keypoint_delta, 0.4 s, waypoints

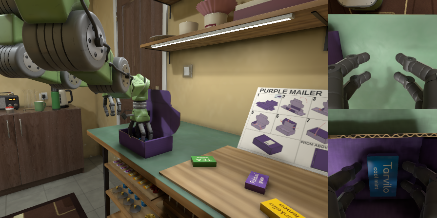R -105 276 809, 0 100 0, -64 0 77, 66, tips 19 -41 147, 18 41 147, -18 41 147, -18 -40 147. L -274 185 983, 13 98 -16, -62 21 76, 42, tips 19 29 146, 18 -29 146, -18 -28 146, -18 29 147. Base. Camera 1136, 0 16 99, 100 -1 0

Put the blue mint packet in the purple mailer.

R500493500504500496497500505t500497500i500503500m500504500r500496500 L500500500503499497497501504t500500500i500500500m500500500r500499499 B500500500
